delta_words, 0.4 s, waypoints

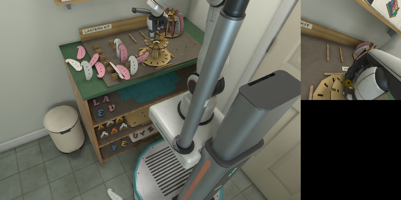R 56 688 1101, 1 100 -1, 9 1 100, 25, tips 21 43 177, 34 90 178, 9 89 177, -14 56 94, -30 55 85. Base. Camera 1699, 5 75 65, 100 -7 0

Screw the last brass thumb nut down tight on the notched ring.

R down 2 away 1 tipaway 1 ccw 13 tipleft 1 close 11t501506500i499493500m500495500r500500500l500500500 B500500500
